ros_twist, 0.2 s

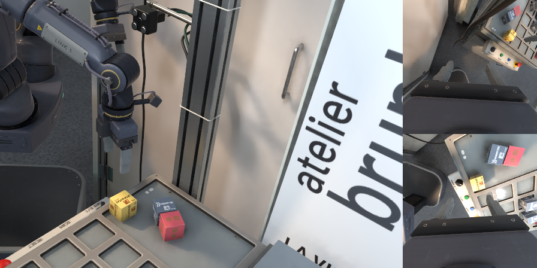R 389 -477 162, -1 0 -100, 46 -89 -1, 78. L 369 -133 228, 24 -40 -89, -40 -87 29, 78. Camera 422 -1277 792, 16 81 -56, 99 -11 13

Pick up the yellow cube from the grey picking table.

right_twist: {linear: {x: 0.059, y: -0.062, z: -0.179}, angular: {x: -0.01, y: -0.02, z: 0.54}}
right_gripper: {position: 0.078}
left_twist: {linear: {x: -0.041, y: -0.144, z: 0.000}, angular: {x: -0.45, y: -0.38, z: -0.38}}
left_gripper: {position: 0.078}
